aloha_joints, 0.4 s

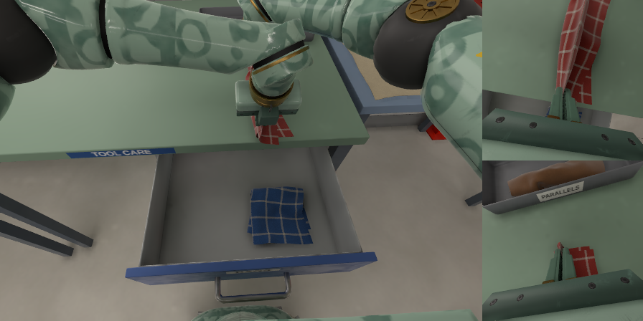R joints 106 -1 -117 39 -107 62 31, 760 -71 905, 53 -2 -85, -2 -100 2, 3. L joints 110 0 -104 87 -128 90 64, 526 -67 903, 35 0 -94, 0 -100 0, 3. Torso joints 248. Base. Head -3 56. Camera 176 -4 1270, 56 -3 -83, -5 -100 0
[1.917, -0.007, -1.819, 1.521, -2.243, 1.569, 1.115, 0.03, 1.853, -0.015, -2.046, 0.684, -1.864, 1.085, 0.536, 0.03, 0.248, 0.000, 0.000, 0.000, -0.053, 0.979]

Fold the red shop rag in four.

[1.891, 0.042, -1.839, 1.571, -2.262, 1.545, 1.132, 0.00, 1.799, -0.088, -2.044, 0.574, -1.867, 1.064, 0.522, 0.01, 0.248, 0.000, 0.000, 0.000, -0.053, 0.978]
